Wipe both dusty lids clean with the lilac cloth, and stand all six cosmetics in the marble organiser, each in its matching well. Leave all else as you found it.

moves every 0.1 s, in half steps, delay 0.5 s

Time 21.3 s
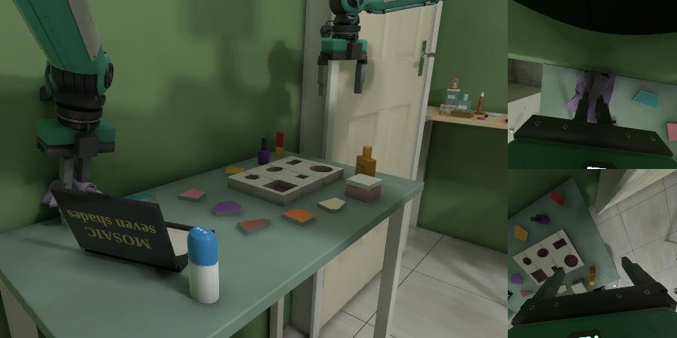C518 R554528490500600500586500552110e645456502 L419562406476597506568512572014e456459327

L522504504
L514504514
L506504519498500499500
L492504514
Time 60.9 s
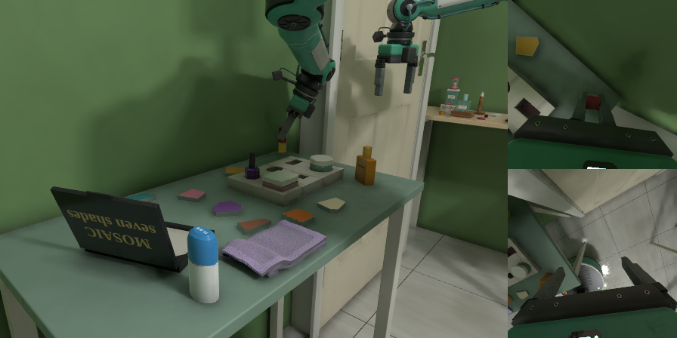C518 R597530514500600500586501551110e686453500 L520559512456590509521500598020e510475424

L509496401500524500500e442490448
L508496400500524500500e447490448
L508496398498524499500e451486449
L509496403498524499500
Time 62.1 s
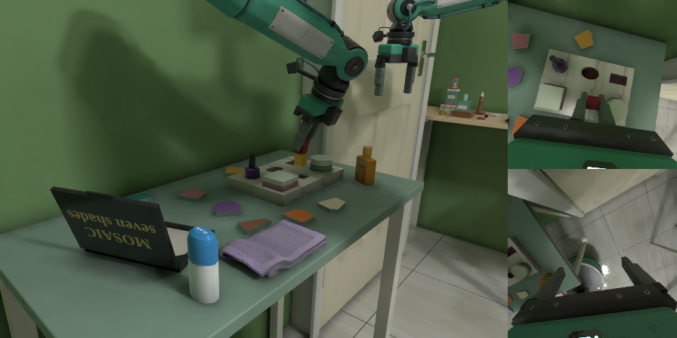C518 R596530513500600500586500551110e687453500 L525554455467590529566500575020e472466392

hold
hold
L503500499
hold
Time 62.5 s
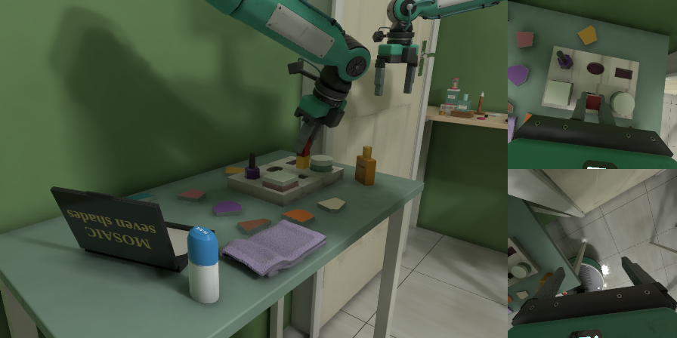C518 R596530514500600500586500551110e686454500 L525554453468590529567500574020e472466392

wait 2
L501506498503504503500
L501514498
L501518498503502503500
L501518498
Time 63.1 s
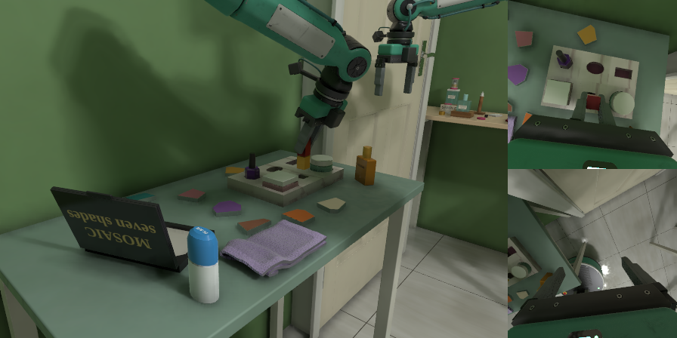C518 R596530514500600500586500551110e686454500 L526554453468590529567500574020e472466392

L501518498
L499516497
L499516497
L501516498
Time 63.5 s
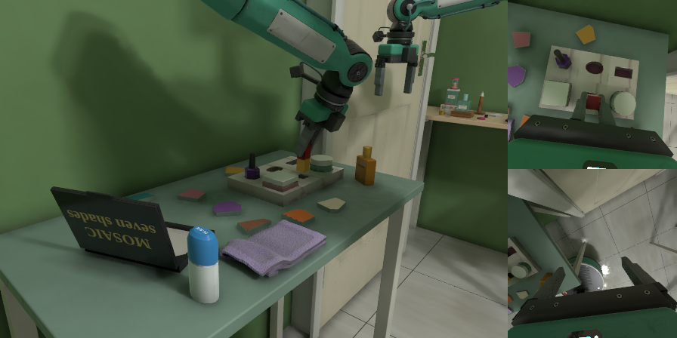C518 R596530514500600500586500551110e686454500 L526557453466589531569500573020e473468392

L501514498
L501510498e504500506
Le502496505
L501500498
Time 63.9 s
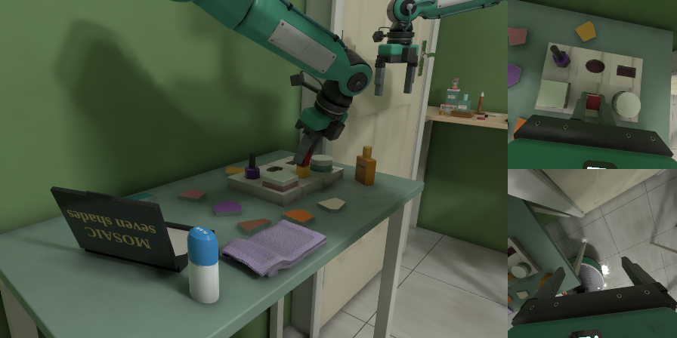C518 R596530514500600500586500551110e686454500 L526561453466589531569501573020e474471392

hold
hold
L499498497500500500514
hold
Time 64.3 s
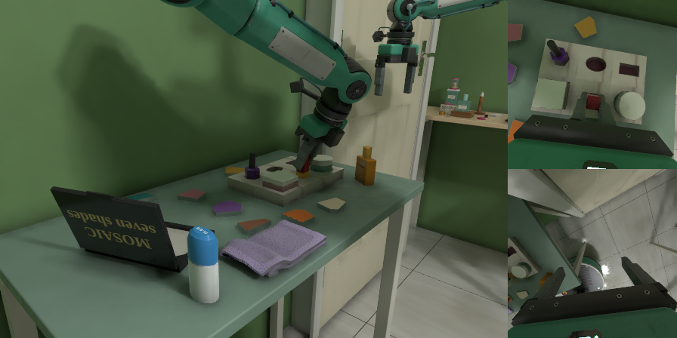C518 R596530514500600500586500551110e686453500 L526564453466589532569500573020e474471393

hold
hold
hold
hold
hold
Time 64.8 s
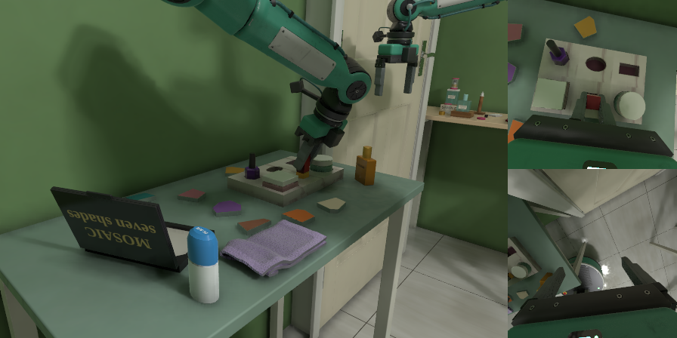C518 R596530514500600500586500551110e686453500 L526564453466589532569500573034e474471393

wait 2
L508480490500500500514
L516458485498502499500
L520440482496504499500
L521436484493510495500e489458500
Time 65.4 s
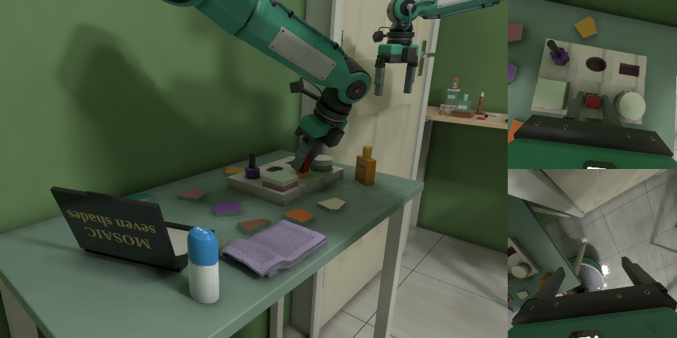C518 R596530514500600500586500551110e686453500 L526564453466589531569500573034e474471393

L532450495488518491500e498456512
L546470509483524489500
L558484517481526489500
L565492520481526489500
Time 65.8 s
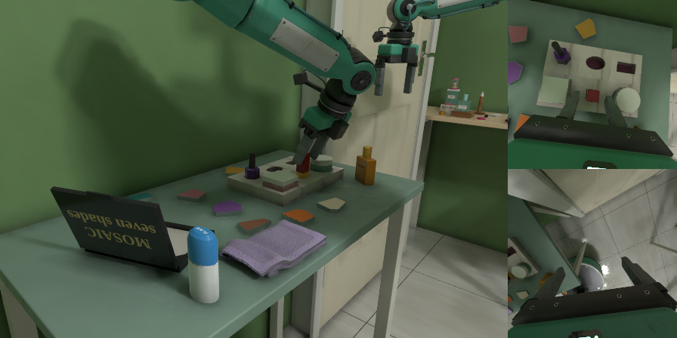C518 R596530514500600500586500551110e686453500 L529556450467589531570501572048e473468392

L568494519479526488500
L569494520480526486500e536492546
L568494519482526487500e539496545
L565492520481526489500
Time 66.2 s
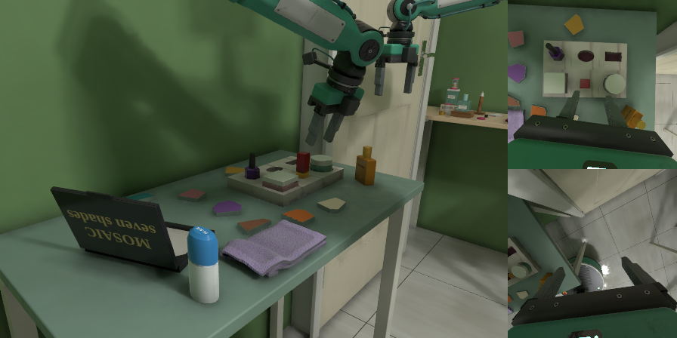C518 R596530514500600500586500551110e686453500 L538549452478595524581503559048e475461397

L562494517481526489500
L555498514485524490500
L535508509490514492500
L518516503495506496500
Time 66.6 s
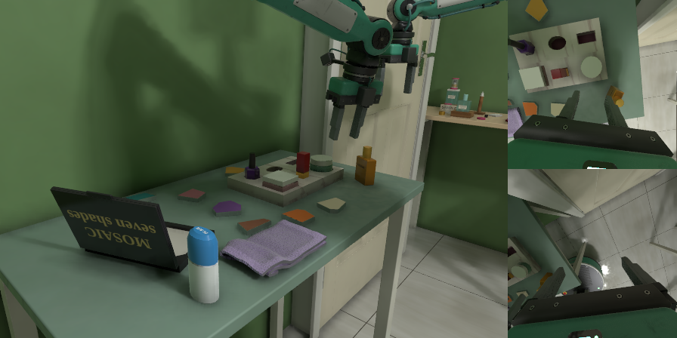C518 R597530514500600500586500551110e686453500 L553548457491599512591503541048e482460407

L507512498
hold
hold
hold
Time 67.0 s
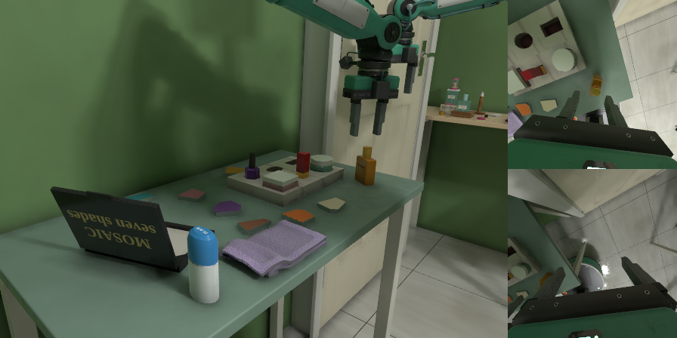C518 R597530514500600500586500551110e686453500 L564548460499600501597501526048e490463413

hold
hold
L496498499
hold
L499498497
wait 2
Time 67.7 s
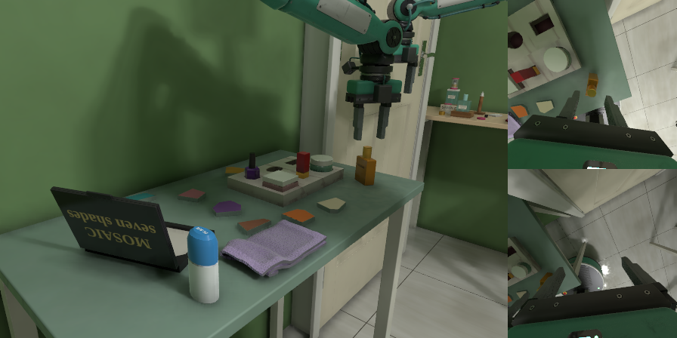C518 R597530514500600500586500551110e686453500 L565550460499600500597500525048e491464414

L501522496
L502548494499500497500e510526502
L500564494
L499566497
L501554498
L501536496
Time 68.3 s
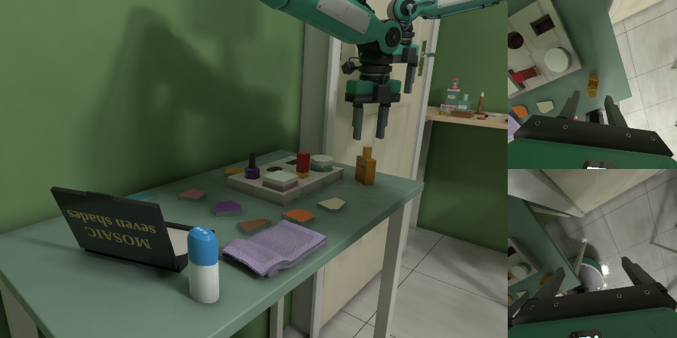C518 R597530514500600500586500551110e686453500 L565550461499600500597500525048e491465414

L500518496
L499504497
hold
hold
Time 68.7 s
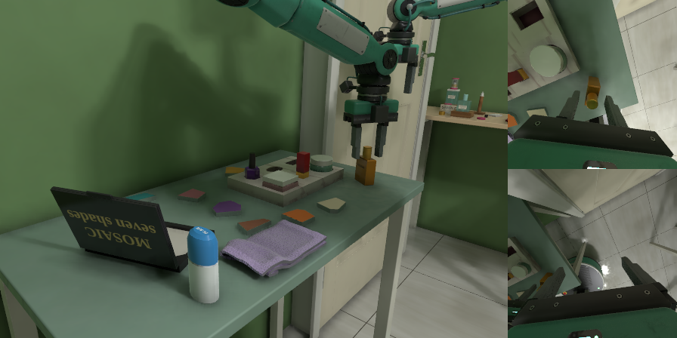C518 R597530514500600500586500551110e686453500 L565564460500600499597500525048e494473414

L499498497500500500470
hold
hold
hold
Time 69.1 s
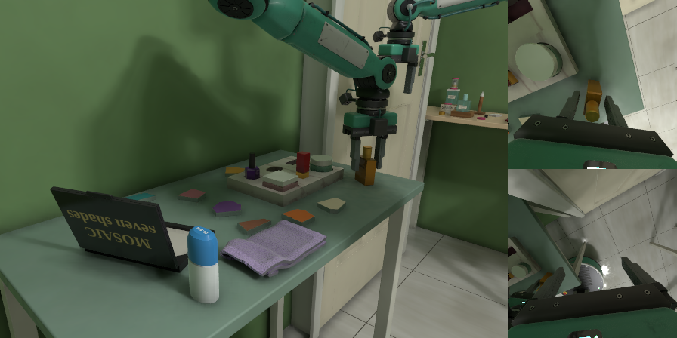C518 R597530514500600500586500551110e686453500 L565568460501600500597500525048e494474413

L501498498
hold
L501498498502500501493
L499498497502500501504
hold
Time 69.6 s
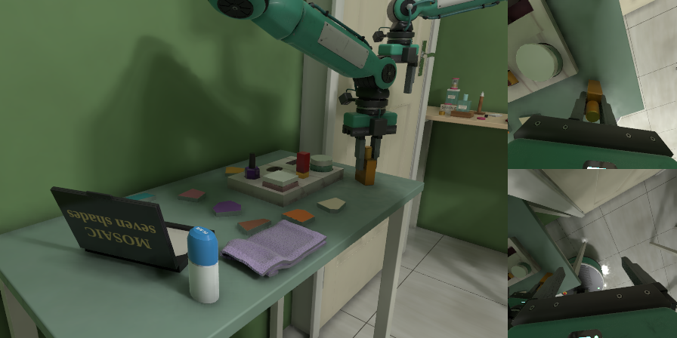C518 R597530514500600500586500551110e686453500 L565568460500600500597500525024e494474413

hold
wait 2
L496478499500502500500
L493456502500506500500e490470503
L485442507500516500500e488458504
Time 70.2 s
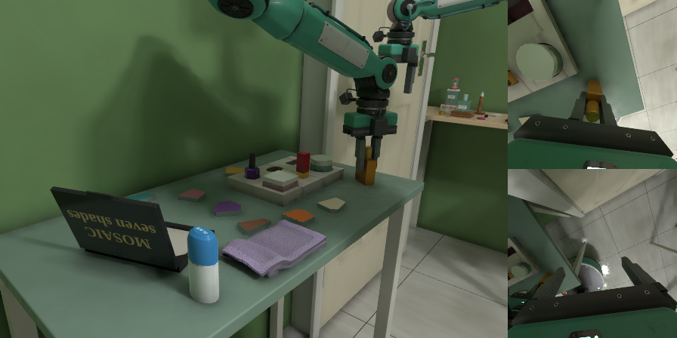C518 R597530514500600500586500551110e686453500 L565568460500600500597500525024e494474413

L477442511500528500500e482458497
L469444514501536498500e481456495
L464450516500538500500e479458492
L456462520500536500500
L451476522500536500500
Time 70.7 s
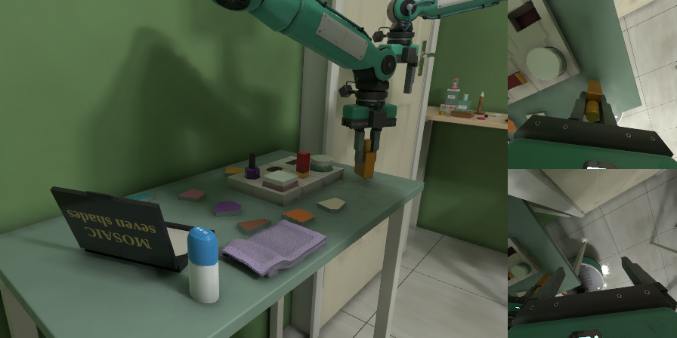C518 R597530514500600500586500551110e686453500 L564560461500600500598500519024e492469414

L445488526502538501500
L443498528502538501500
L437504530503538499500
L437506532503538499500e492498493
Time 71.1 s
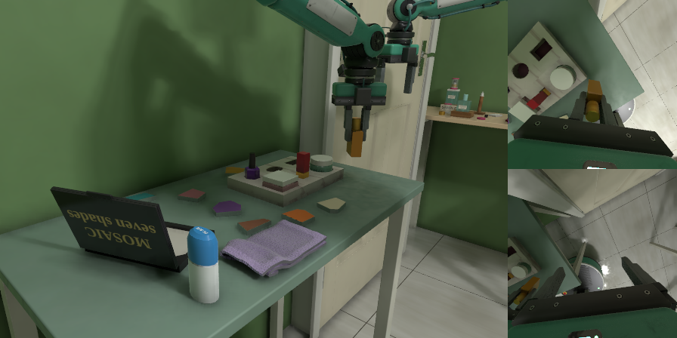C518 R597530514500600500586500551110e686454500 L556550465500600500600500492024e487460412

L437506530502538501500
L439504531502538501500
L445508526500536500500
L454514521502532501500
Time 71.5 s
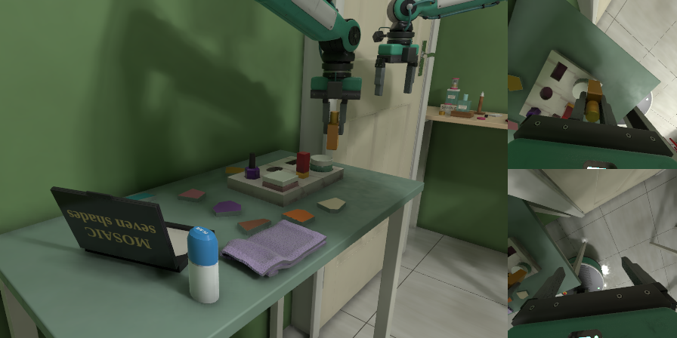C518 R597530514500600500586500551110e687453500 L543549472500600500593500464024e484459409

L470522512502520501500
L483528504
L493518502
hold
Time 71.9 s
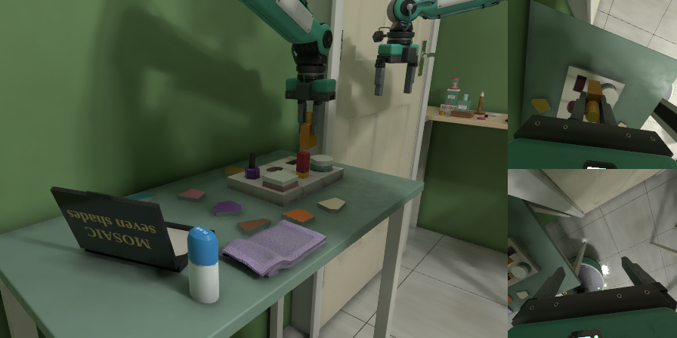C518 R597530514500600500586500551110e687453500 L530551478501600500579499439024e482459407

hold
hold
hold
L498506493497500501500
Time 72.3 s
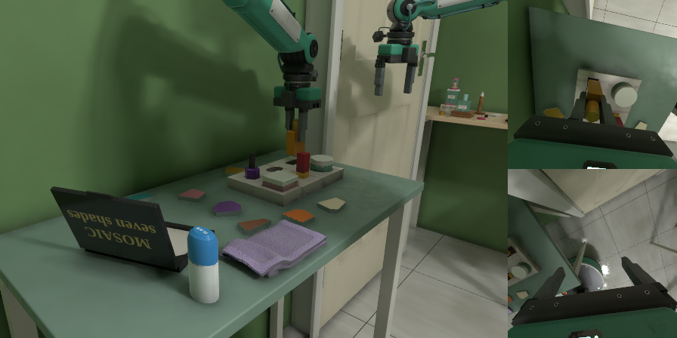C518 R596530514500600500586500551110e687453500 L526556481500600500574500432024e483462407

L497516490497502503500
L498520493
L500516496e511508511
L499516497
L499516497
L500516496
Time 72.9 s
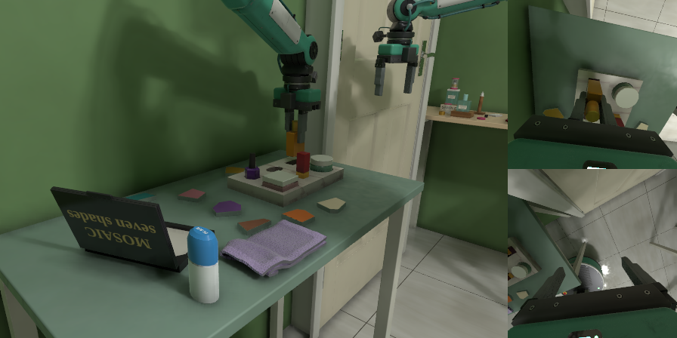C518 R597530514500600500586500551110e687453500 L525558480500600499573499432024e483463407

L499514497
L501512498
L501510498
hold
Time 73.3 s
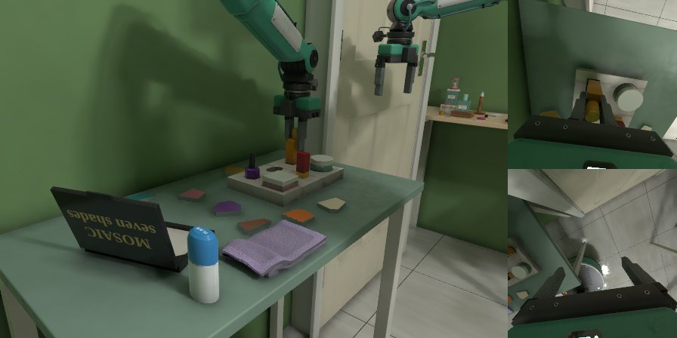C518 R597530514500600500586500551110e687453500 L525562480499600498573500432024e485465408

hold
hold
L499504497500500500513
hold
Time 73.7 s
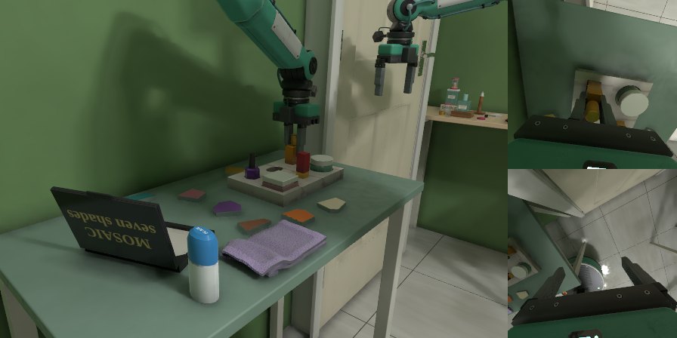C518 R596530514500600500586500551110e687453500 L525565480499600498573500432024e485467408

hold
hold
hold
hold
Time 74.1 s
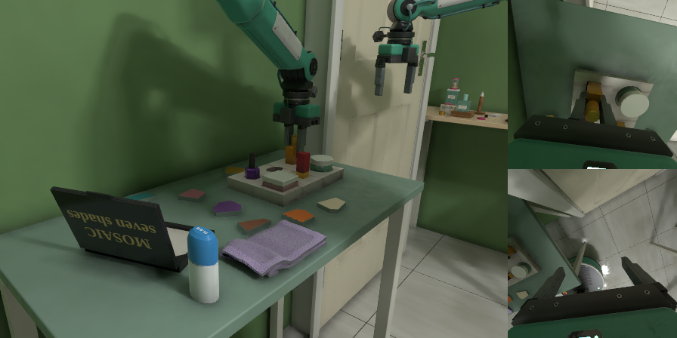C518 R597530514500600500586500551110e686453500 L525565480499600499573500432024e485467408

hold
hold
L501474498500500500519
L501450498
L501428498e489460500
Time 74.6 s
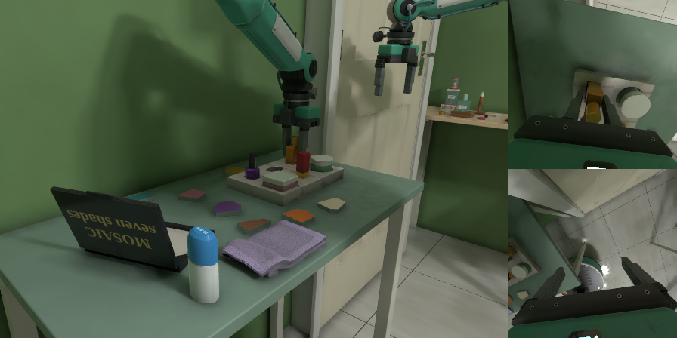C518 R597530514500600500586500551110e687453500 L525566480499600498573500432037e486468408

L498420493500502500500e483454494
L490426470500514500500e472456479
L481444442498526499500e457462456
L473468419501534498500e451472443
L468490404501536498500
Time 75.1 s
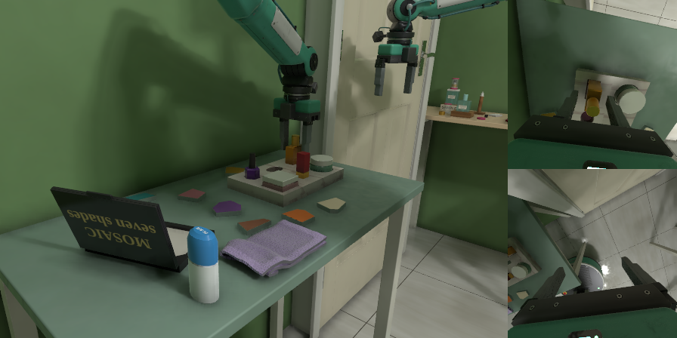C518 R596530514500600500586500551110e687453500 L525559480499600498573500432056e483462407

L465498399500536500500
L468500398498536499500
L468500398498536499500e457486420
L467498400500536500500e464486420
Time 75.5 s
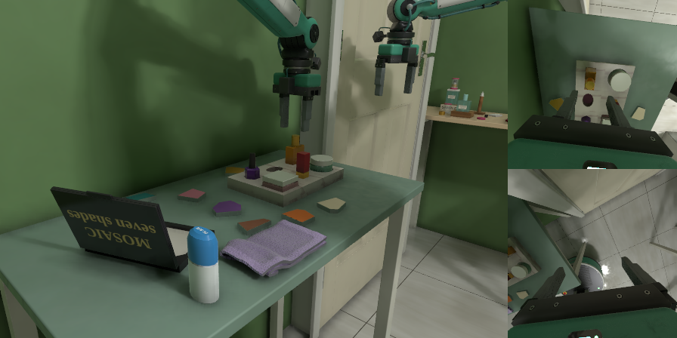C518 R597530514500600500586501551110e687454500 L523545472499600499563500422056e474453398

L467498400500536500500e466488415
L467500400501536498500e470490410
L467500400499536497500e475492407
L468498398498536499500e480488407
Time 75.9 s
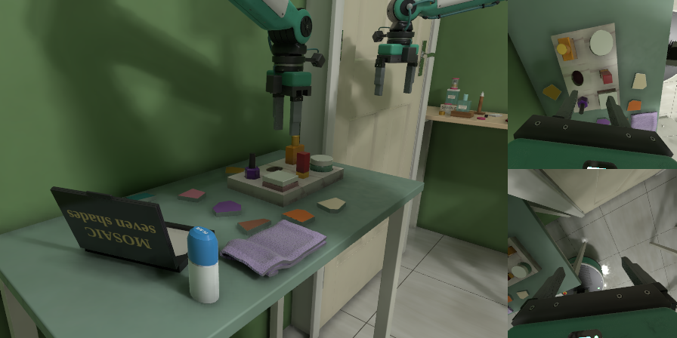C518 R596530514500600500586500551110e687453500 L515545450499600499539499408056e464450381

L470498399500536500500e485492398
Re497502501 L469498401500536500500e491512381
L469498401500536500500e499516378
L469500401500536500500e507514372
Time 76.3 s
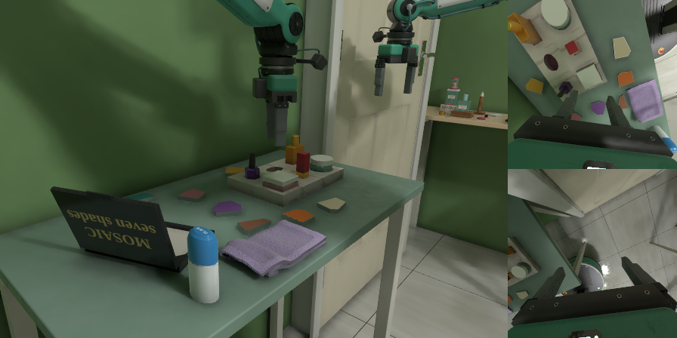C518 R596530513500600500586500551110e686453500 L508545428499600500513500401056e457447360

L467498400500536500500e518510372
L467500400500536500500
L469500401500536500500
L468498403500536500500
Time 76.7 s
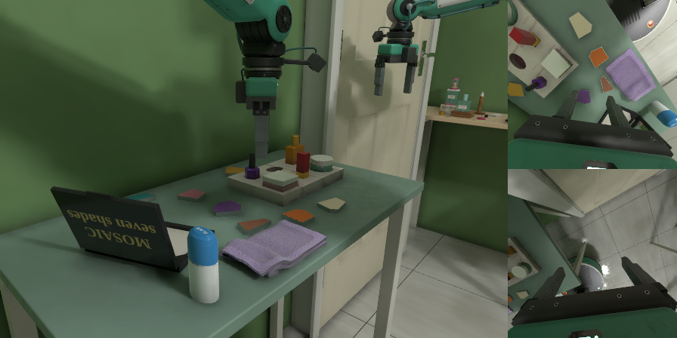C518 R596530513500600500586500551110e686453500 L501545406499600500485500401056e455448334

L469498401500536500500
L469498401500536500500
L471498408500536500500e563488402
L473502419500532500500
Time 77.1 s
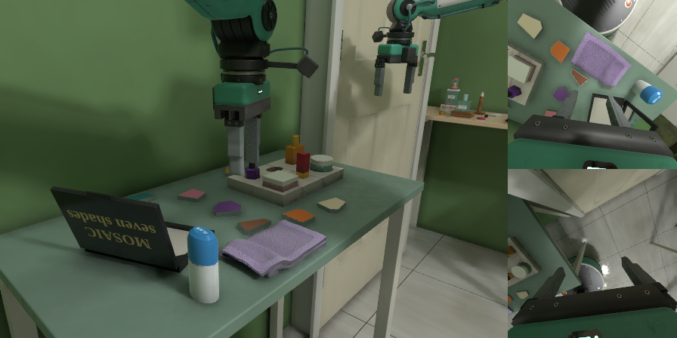C518 R596530513500600500586500551110e686453500 L493545385500600500459500409056e461449304

L482510446500520500500
L493518474500510500500
L498514489499504502500
hold
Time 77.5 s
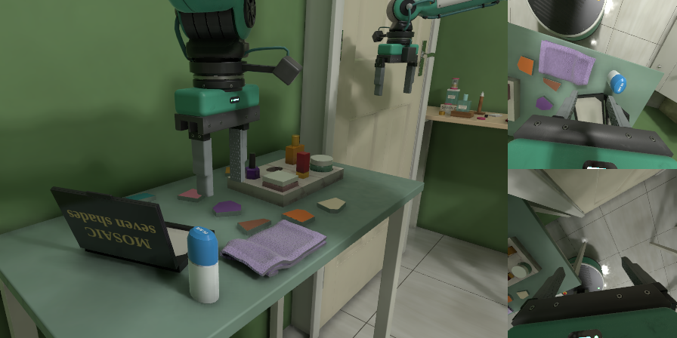C518 R596530513500600500586500551110e686453500 L486545363500600500436500423056e475448278

hold
hold
hold
L502498501
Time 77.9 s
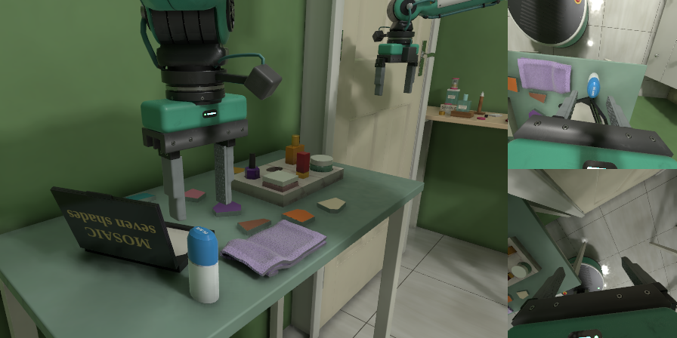C518 R596530513500600500586500551110e686453500 L483548353501600500426500433056e480446272

L504498501
L505498504
L504498501
hold
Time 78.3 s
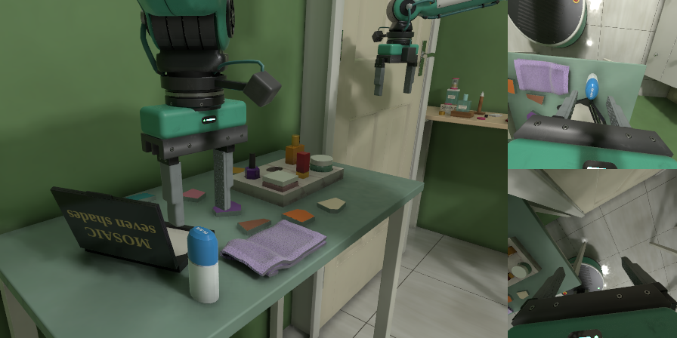C518 R596530513500600500586500551110e686453500 L483548353500600500426500433056e480446272

hold
L499514497500496500500
L498534495500492500500
L500550496500494500500
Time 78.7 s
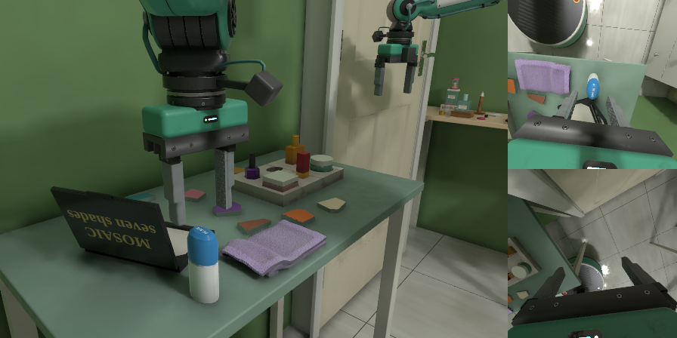C518 R596530513500600500586500551110e686453500 L483548353500600500426500433056e480446273

L501560496
L503558499
L503552499
L503540499
L503526499
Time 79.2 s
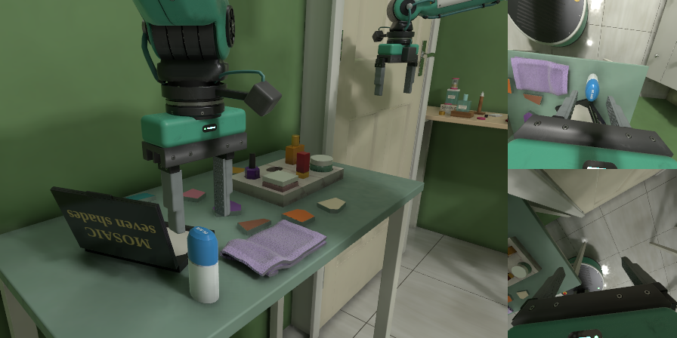C518 R596530513500600500586500551110e686453500 L482553353500600500429500430056e476447277

L503510499
hold
L503498499
hold
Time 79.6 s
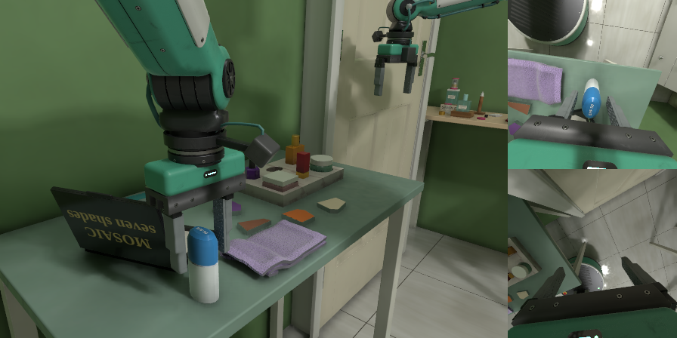C518 R596530513500600500586500551110e686453500 L482566353500600500429500430056e470449285

L500498500500500500470
hold
L503498499
hold
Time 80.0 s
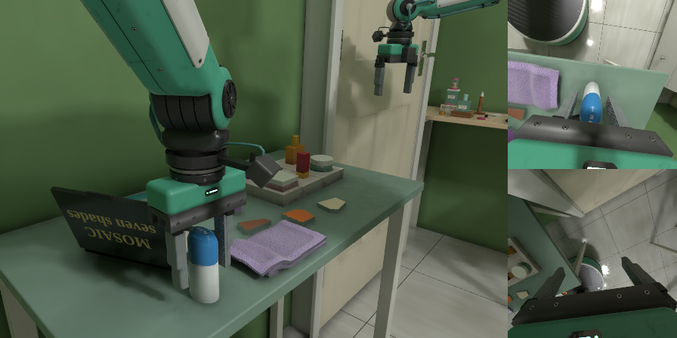C518 R596530513500600500586500551110e686453500 L483569353500600500429500430056e470449287

hold
L503498499500500500494
hold
hold
hold
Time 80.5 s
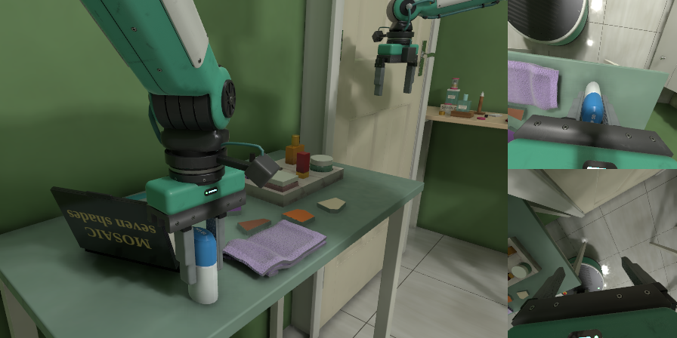C518 R596530513500600500586500551110e686453500 L482569353500600500429500430031e470449287

hold
L501498498
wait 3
L504480506500498500500
L506464517500494500500
L514464544500482500500
L520472565500472500500
L524476584500468500500
L524478588500466500500
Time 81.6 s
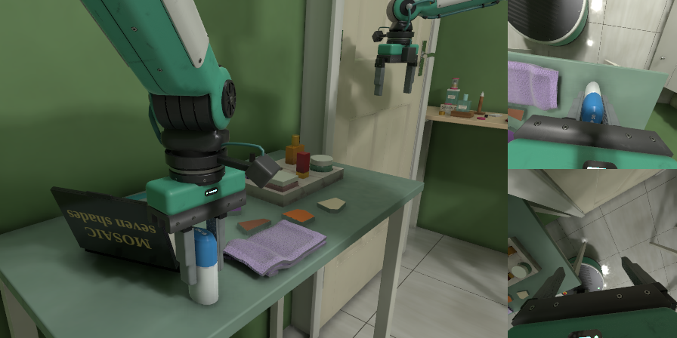C518 R596530513500600500586500551110e686453500 L482568352500600500429500430031e470449286

L526480589500464500500
L526480589500464500500e470524585
L526480589500464500500e474524586
L527480587500464500500
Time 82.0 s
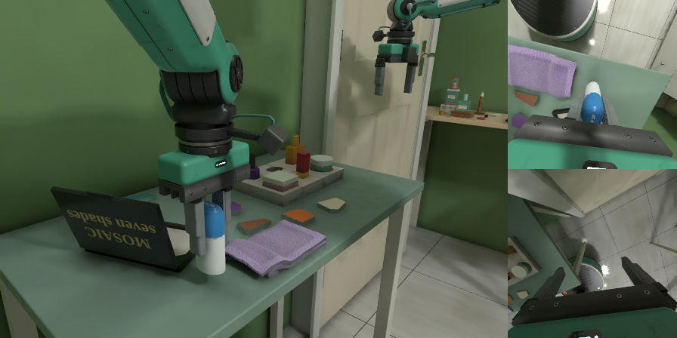C518 R596530513500600500586500551110e686453500 L485561363500600500441500420031e466450294

L524478590500464500500
L524480588500464500500
L526480589500464500500
L526480589500464500500
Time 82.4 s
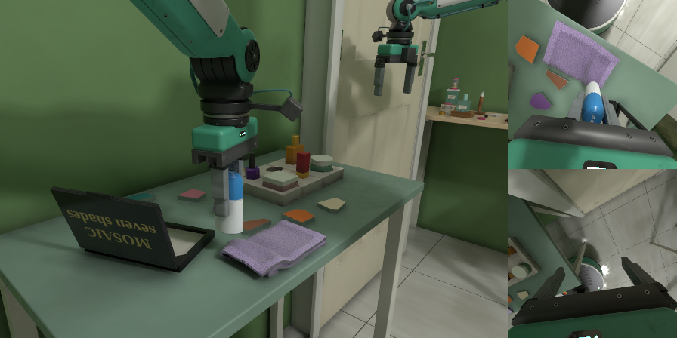C518 R596530513500600500586500551110e686453500 L491557383500600500464500407031e459455312

L524478588500464500500e501510594
L524478588500466500500e505504596
L524478588500466500500
L526480589500464500500
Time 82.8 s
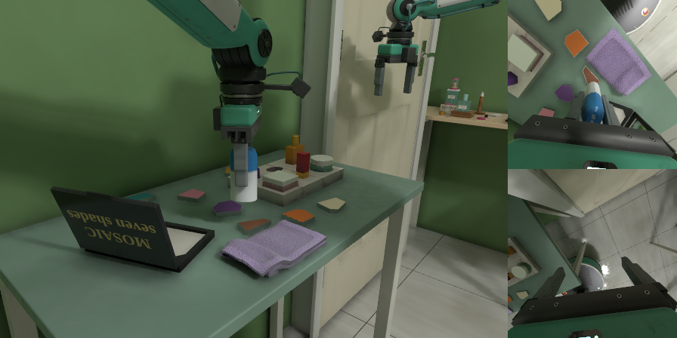C518 R596530513500600500586500551110e686453500 L496553403500600500491500400031e456459331

L524480588502464501500
L524480590502464501500
L524480588500464500500
L524482588500464500500
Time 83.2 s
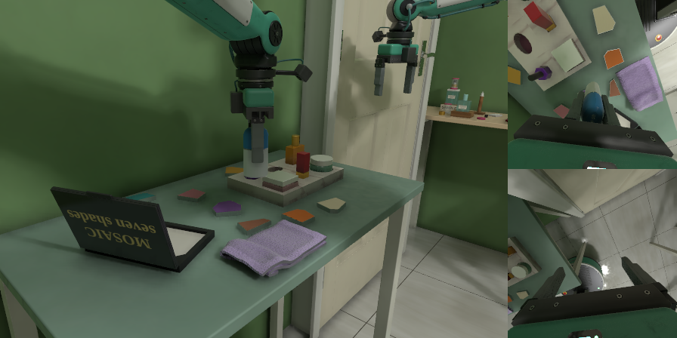C518 R596530513500600500586500551110e686453500 L501549423500600500518500402031e456460351

L523494581500464500500e532504580
L522510572500466500500e535514573
L515536557502468501500e533530555
L509558538502472501500e529538541
